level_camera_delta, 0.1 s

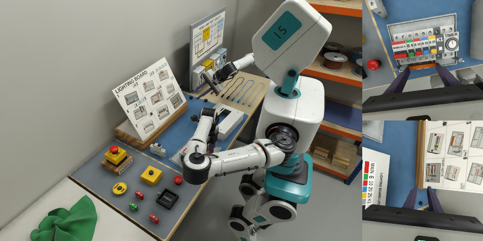R 76 778 1153, -64 74 21, -58 -64 50, 31. L 104 879 764, 0 100 0, 62 0 79, 88. Base. Camera 926, -1 65 76, 100 2 0

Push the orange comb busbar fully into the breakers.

R500500500 L496501503500500500490
